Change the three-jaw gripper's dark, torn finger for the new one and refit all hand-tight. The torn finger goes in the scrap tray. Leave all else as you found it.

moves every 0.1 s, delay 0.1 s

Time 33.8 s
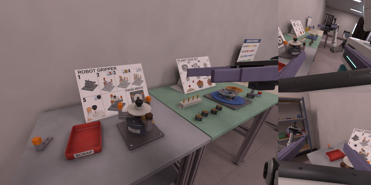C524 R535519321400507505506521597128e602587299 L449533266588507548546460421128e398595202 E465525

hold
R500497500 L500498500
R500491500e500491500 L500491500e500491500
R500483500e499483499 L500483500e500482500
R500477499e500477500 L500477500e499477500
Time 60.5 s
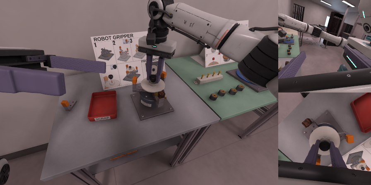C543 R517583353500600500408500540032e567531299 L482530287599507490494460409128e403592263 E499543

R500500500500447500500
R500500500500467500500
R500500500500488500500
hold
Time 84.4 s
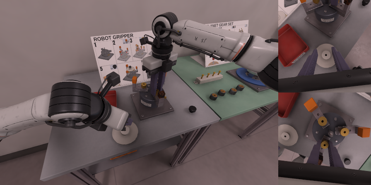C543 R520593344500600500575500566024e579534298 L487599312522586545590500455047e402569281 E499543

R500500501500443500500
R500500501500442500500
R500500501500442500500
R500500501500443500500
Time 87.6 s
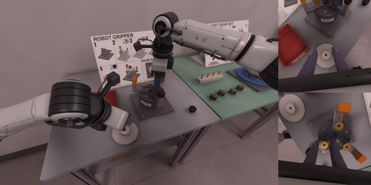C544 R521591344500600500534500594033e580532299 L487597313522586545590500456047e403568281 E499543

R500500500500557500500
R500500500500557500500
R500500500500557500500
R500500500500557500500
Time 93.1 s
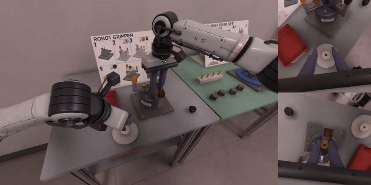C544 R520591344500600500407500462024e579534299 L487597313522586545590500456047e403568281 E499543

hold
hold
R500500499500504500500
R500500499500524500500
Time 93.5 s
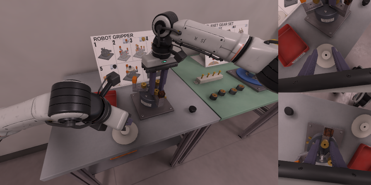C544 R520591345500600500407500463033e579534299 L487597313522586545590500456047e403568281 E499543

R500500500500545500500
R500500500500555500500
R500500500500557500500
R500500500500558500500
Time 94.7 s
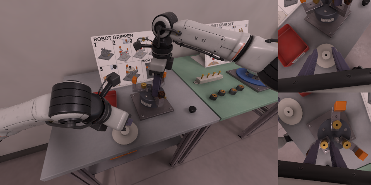C543 R520593344500600500544499590033e579534298 L487599312522586545590500455047e402570281 E499543

R500500500500557501500
R500500500500557500500
R500500500500557500500
R500500500500557500500
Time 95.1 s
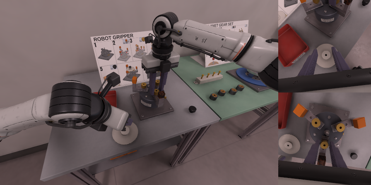C543 R520593344500600500597500525033e579534298 L487599312522586545590500455047e402569281 E499543

R500500500500557500500
R500500500500558500500
R500500500500558500500
R500500500500557500500
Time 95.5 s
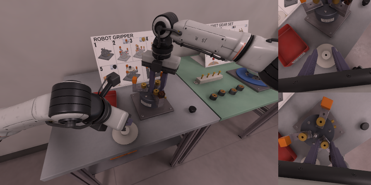C543 R520593344500600500582500442033e579534298 L487599312522586545590500455047e402569281 E499543

R500500500500557500500
R500500500500557500500
R500500500500553500500e499495500
R500500500500534500500
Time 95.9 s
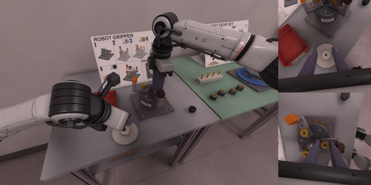C543 R520593344500600500510500401033e579534298 L487599312522586545590500455047e402569281 E499543

hold
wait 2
R500500500500500500467
hold
hold
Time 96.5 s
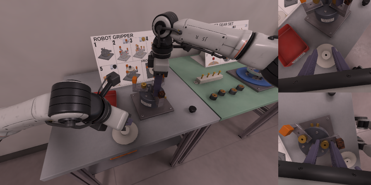C543 R520593344500600500490500400033e579532297 L487599312522586545590500455047e402569281 E499543

hold
hold
hold
R500500501500487500500
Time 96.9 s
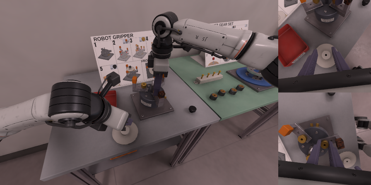C543 R520593343500600500490500400024e579532297 L487599312522586545590500455047e402569281 E499543

R500500501500464500500
R500500501500448500500
R500500501500443500500
R500500501500442500500
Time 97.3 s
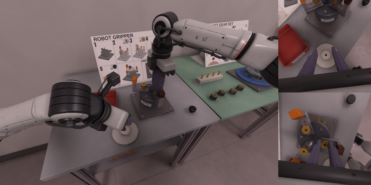C543 R520593344500600500545500411024e579533298 L487599312522586545590500455047e402569281 E499543

R500500501500442500500
R500500501500442500500
R500500501500442500500
R500500501500442500500
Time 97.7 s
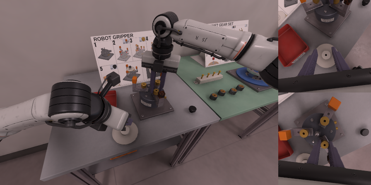C543 R520593343500600500597500476024e579534298 L487599312522586545590500455047e402569281 E499543

R500500501500442500500
R500500501500442500500
R500500501500442500500
R500500501500442500500
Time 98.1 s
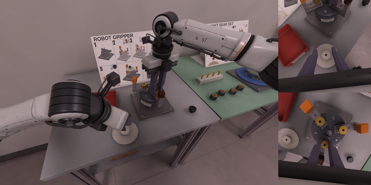C543 R520593343500600500581500558024e579534298 L487599312522586545590500455047e402569281 E499543

R500500501500442500500
R500500501501443500500
R500500501501443500500
R500500501500442500500
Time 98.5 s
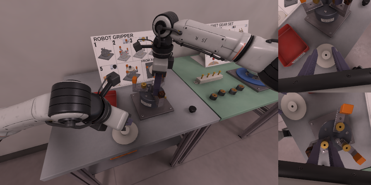C543 R520593343500600500519500598024e579535298 L487599312522586545590500455047e402569281 E499543

R500500501500442500500
R500500501501443500500
R500500501501443500500
R500500501500442500500
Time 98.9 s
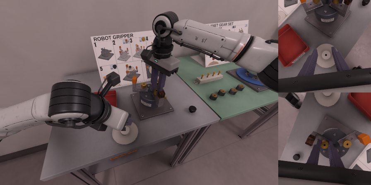C543 R520593343500600500430500571024e579535298 L487599312522586545590500455047e402569281 E499543

R500500501500442500500
R500500501501443500500
R500500501501443500500
R500500501500456500500
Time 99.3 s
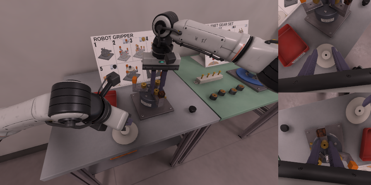C543 R520593344500600500400500492024e579535298 L487599312522586545590500455047e402569281 E499543

R500500501500478500500
hold
hold
R500500501501501500510
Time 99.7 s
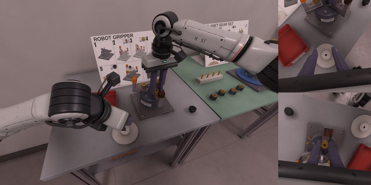C543 R520593344500600500407500463024e579535298 L487599312522586545590500455047e402569281 E499543

R500500501501501500509
hold
hold
R500500500500500500500
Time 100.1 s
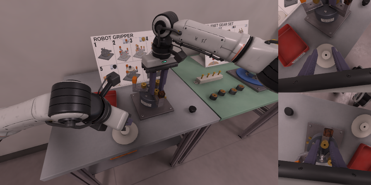C543 R520593344500600500407500463034e579535298 L487599312522586545590500455047e402569281 E499543

hold
R500500500500504500500
R500500500500524500500
R500500500500546500500
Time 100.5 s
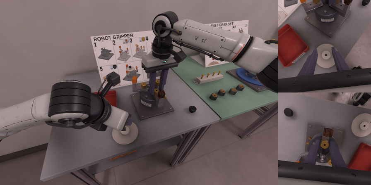C543 R521593344500600500405500470033e579535298 L487599312522586545590500455047e402569281 E499543

R500500500500555500500
R500500500500557500500
R500500500500558501500
R500500500500557501500
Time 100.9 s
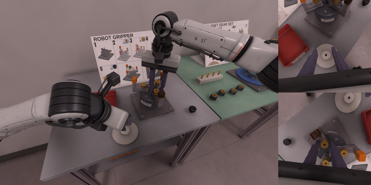C543 R521593344500600500413500549033e579535298 L487599312522586545590500455047e402569281 E499543

R500500499500557500500
R499500499500557500500
R499500500500557500500e499495500
R500500501500558500500
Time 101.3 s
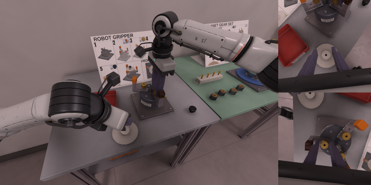C543 R520593343500600500481500598033e579535298 L487599312522586545590500455047e402569281 E499543

R501500500500558500500
R500500500500557501500
R500500500500557501500
R500500500500557500500
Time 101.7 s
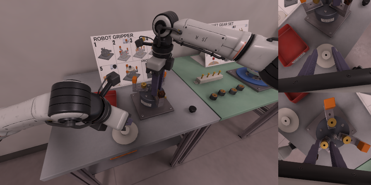C544 R520591344500600500562500578033e580532299 L487597313522586545590500456047e403568281 E499543

R500500500500557500500
R500500500500557500500
R500500500500557500500
R500500500500557500500
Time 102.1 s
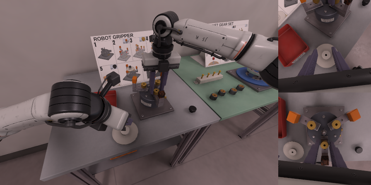C544 R521591344500600500600500504033e580532299 L487597313522586545590500456047e403568281 E499543

R500500500500557500500
R500500500500558500500
R500500500500558500500
R500500500500557500500
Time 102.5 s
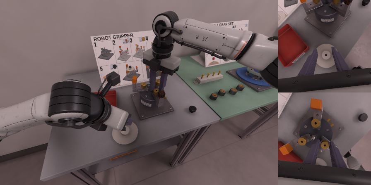C544 R520591344500600501568501426033e580532299 L487597313522586545590500456047e403568281 E499543

R500500500500557500500
R500500500499553500500
R500500499499533500500
R500500499500512500500
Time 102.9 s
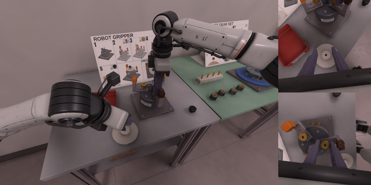C544 R521591345500600500495500400033e580531299 L487597313522586545590500456047e403568281 E499543

R500500500
hold
R500500500500500500467
hold
R500500500
hold
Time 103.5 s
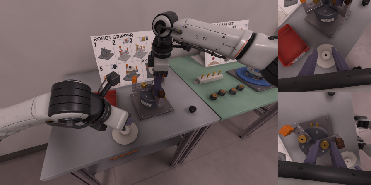C544 R520591344500600500490500400033e580531298 L487597313522586545590500456047e403568281 E499543

hold
hold
R500500501500496500500
R500500501500476500500
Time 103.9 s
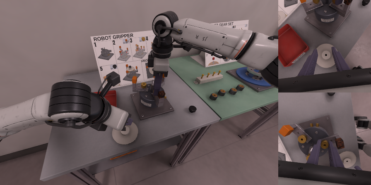C544 R520591344500600500490500400024e580531299 L487597313522586545590500456047e403568281 E499543

R500500501500454500500
R500500501500444500500
R500500501500443500500
R500500501500443500500
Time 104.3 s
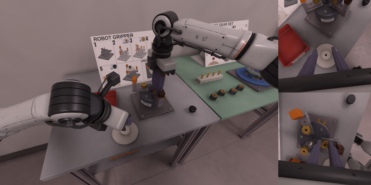C544 R520591344500600500545500411024e580532299 L487597313522586545590500456047e403568281 E499543

R500500501500442500500
R500500501500442500500
R500500501500443500500
R500500501500443500500
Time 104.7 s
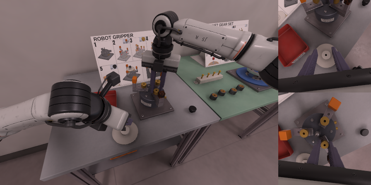C544 R520591344500600500597500477024e580532299 L487597313522586545590500456047e403568281 E499543

R500500501500442500500
R500500501500442500500
R500500501500443500500
R500500501501443500500
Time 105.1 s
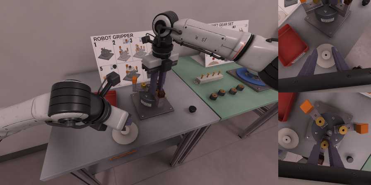C544 R520591344500600500581500559024e579533299 L487597313522586545590500456047e403568281 E499543

R500500501501443500500
R500500501500443500500
R500500501500443500500
R500500501501442500500
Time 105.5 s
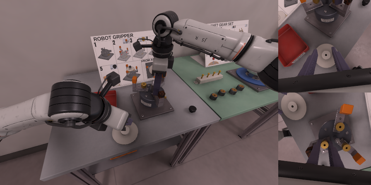C544 R520591344500600500508500600024e579533299 L487597313522586545590500456047e403568281 E499543

R500500501500442500500
R500500501500443500500
R500500501501443500500
R500500501501443500500
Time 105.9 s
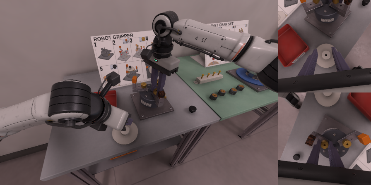C544 R520591344500600500429500571024e579534299 L487597313522586545590500456047e403568281 E499543

R500500501500443500500
R500500501500443500500
R500500501501446500500
R500500501501466500500
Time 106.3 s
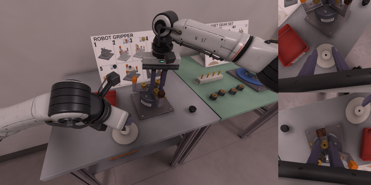C544 R520591344500600500400500492024e579534299 L487597313522586545590500456047e403568281 E499543

R500500501500488500500
hold
hold
R500500501501500500510
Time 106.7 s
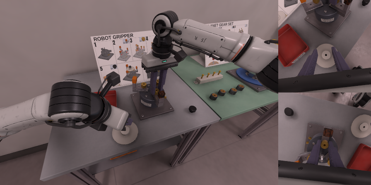C544 R520591344500600500407500463024e579534299 L487597313522586545590500456047e403568281 E499543

R500500501501500500509
hold
hold
R500500500500505500500
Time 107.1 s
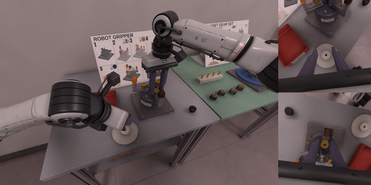C544 R520591344500600500407500463034e579534299 L487597313522586545590500456047e403568281 E499543

R500500500500525500500
R500500500500545500500
R500500499500555500500
R500500499500557501500
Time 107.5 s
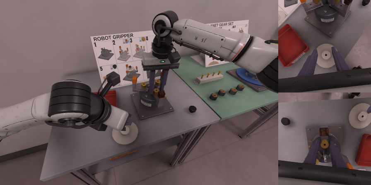C544 R521591345500600500400500497033e579534299 L487597313522586545590500456047e403568281 E499543

R500500500500557501500
R500500500500557500500e501496499
R500500500500557500500
R499500500500557501500
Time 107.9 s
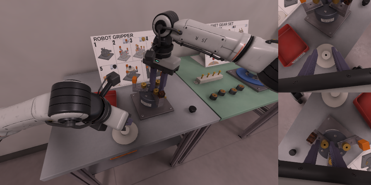C544 R521591344500600500433500574033e580533299 L487597313522586545590500456047e403568281 E499543

R500500500500558501500
R500500500500558500500
R500500500500557500500
R500500500500557500500
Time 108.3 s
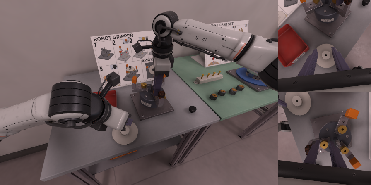C543 R520592344500600501503499600033e579534298 L487599312522586545590500455047e402569281 E499543

R501500500500557500500
R500500500500557501500
R500500500500557501500
R500500500500557500500
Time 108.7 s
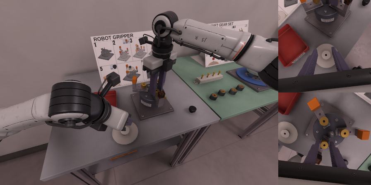C543 R520592344500600500584500554033e579534298 L487599312522586545590500455047e402569281 E499543

R500500500500557500500
R500500500500557500500
R500500500500557500500
R500500500500558500500
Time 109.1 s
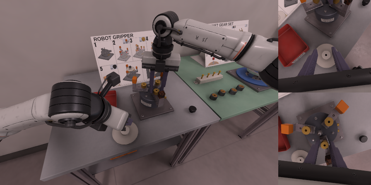C543 R521593344500600500596500472033e580534298 L487599312522586545590500455047e402569281 E499543

R500500500500558500500
R500500500500557500500
R500500500500557500500
R500500500500553500500e499495500
